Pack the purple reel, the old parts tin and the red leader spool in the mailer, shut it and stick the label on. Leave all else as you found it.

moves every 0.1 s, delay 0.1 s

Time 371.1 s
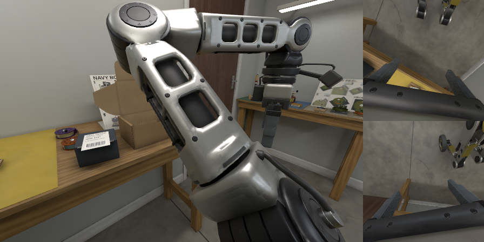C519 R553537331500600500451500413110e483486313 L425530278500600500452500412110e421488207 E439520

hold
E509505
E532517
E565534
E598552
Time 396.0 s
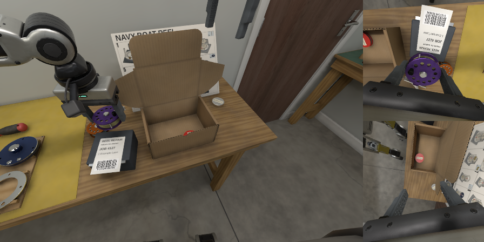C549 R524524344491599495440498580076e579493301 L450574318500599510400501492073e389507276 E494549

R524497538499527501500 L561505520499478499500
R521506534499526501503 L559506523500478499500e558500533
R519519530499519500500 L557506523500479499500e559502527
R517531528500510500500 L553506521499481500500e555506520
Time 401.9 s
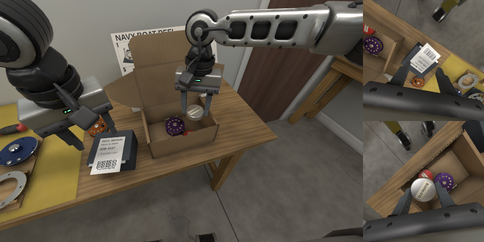C549 R506576326499599486401501513054e574516310 L452564295496600506419500441060e386501269 E494549

R474505496500489500500
R488503498500495501500
R496501499
hold
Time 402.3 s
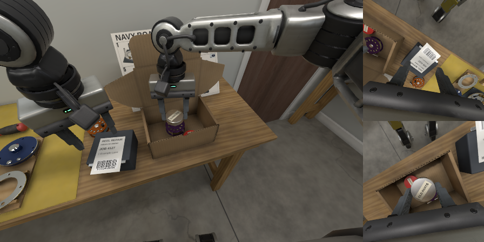C549 R493578324501599486400501495054e561517313 L452564295496600505419500441060e386501269 E494549

hold
R498512497
R495526494
R491541490
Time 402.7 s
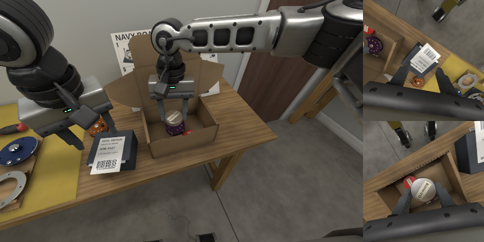C549 R493580324501599486400500495054e561518313 L452564295496600506419500441060e386501269 E494549

R490549488
R493547490
R497538495
R500528499
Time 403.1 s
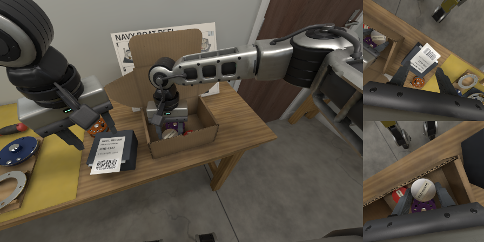C549 R489599319501599486400501495054e557528313 L452564295496600505419500441060e386501269 E494549

R500519500
R500510500
hold
hold
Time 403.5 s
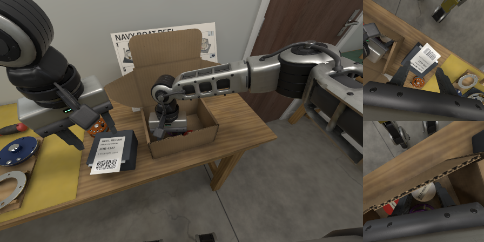C549 R489608319501599486400500495054e556533313 L452564295496600505419500441060e386501269 E494549

R500500500500500500511
hold
hold
hold
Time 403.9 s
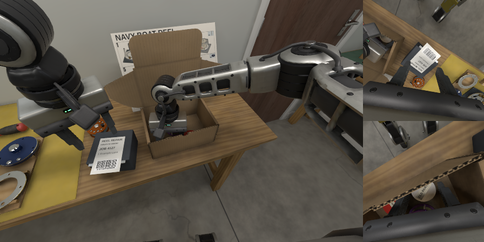C549 R489608319501599486400500495065e556533313 L452564295496600505419500441060e386501269 E494549

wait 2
R500487500
R500473500
R498458502e501474502
R497448503
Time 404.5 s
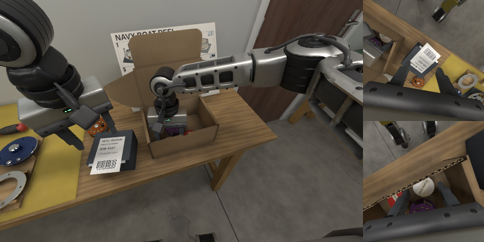C549 R489600319501599486400500495065e557530313 L452564295496600505419500441060e386501269 E494549

R497442501
R500445498
R502457498
R503471499
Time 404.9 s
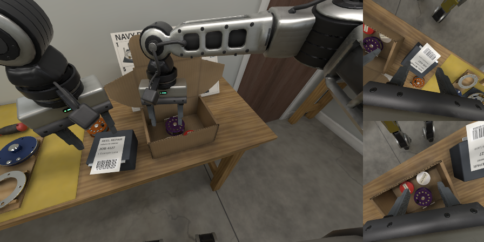C549 R488576319501599487400500495065e558517313 L452563295496600505419500441060e386500269 E494549

R502485500
hold
hold
hold
hold
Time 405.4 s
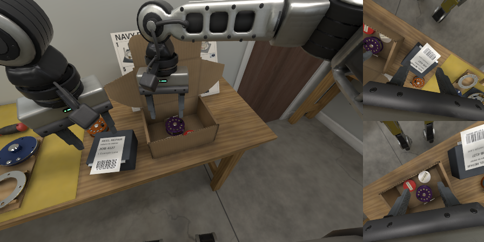C549 R489571319501599486400500495065e559513312 L452563295496600505419500441060e386501269 E494549

B499500501
B492500511
B480500528
R499499498 L499499498 B467499545
L498499497501499500500 B459498555
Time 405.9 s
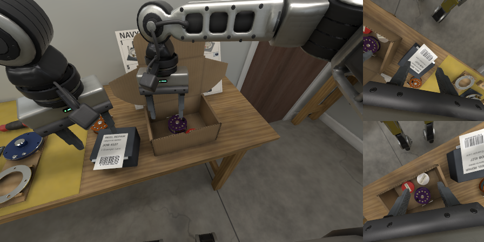C549 R489571319501599486400500495065e557513311 L452563295496600505419500441060e385500264 E494549

L499499498 B459498555
R500500500500499500500 L501500500500500500500 B466498546
B478499530
R501501502500500500500
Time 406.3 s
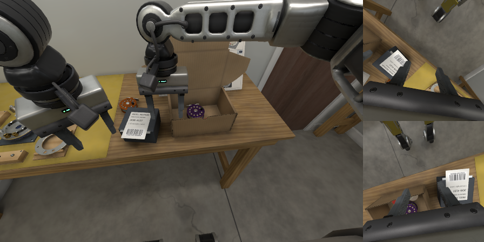C549 R489571319501599486400501494065e558513313 L452563295496600506420501441060e386501269 E494549

hold
hold
hold
R500499499
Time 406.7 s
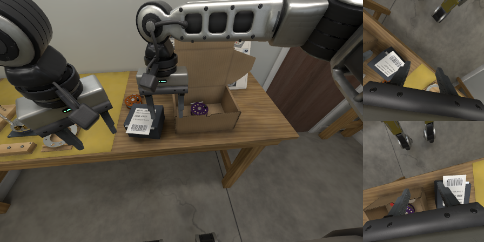C549 R489571319501599486400501494065e558513312 L452563295496600506420500441060e386501269 E494549

hold
hold
R510495505499505500500 L499498513502507499500
R522490510499512500500 L498496527504515498500
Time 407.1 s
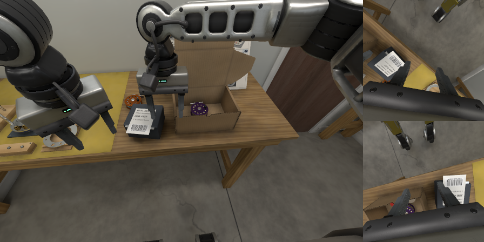C549 R489571319501599486400501494065e558513312 L452563295496600506420500441060e386501269 E494549

R535484517499519500500 L498496537506521497500
R544480521498523499500 L498495542507525497500
R548478523497526499500 L498494544508526496500
R549479524497527500493 L499494544508526496497e501504503
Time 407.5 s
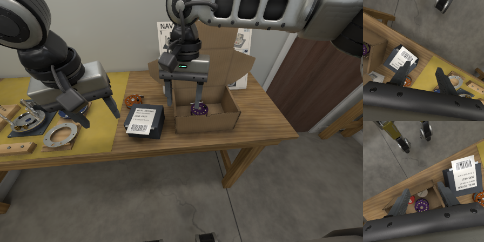C549 R503564326498599484402501520065e571511310 L451562310503599513406507467060e385504270 E494549

R550480525499526501500 L501494543508526497497e503504506
R551481526501526501488 L504493540509526497494e504506508
R551483528502526501500 L506494537509526497500e504509509
R551485529503527502488 L506494535509525496493e505508509
